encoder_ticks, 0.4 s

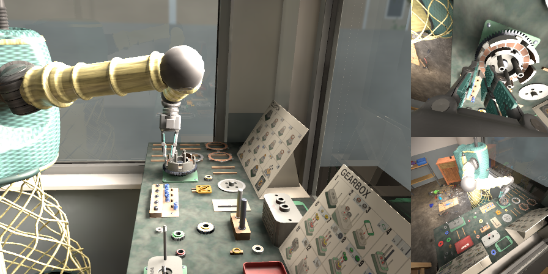R joints 111 52 57 126 -84 -87 6, 540 -261 106, -19 -25 -95, 88 -46 -6, 18. Torso joints 693. Base. Camera -70 -1436 640, 52 79 -33, 84 -54 3
3309,2643,2696,3485,1096,1060,2119,18,693,0,0,2048

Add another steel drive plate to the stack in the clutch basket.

3323,2616,2714,3468,1116,1050,2127,21,693,0,0,2048
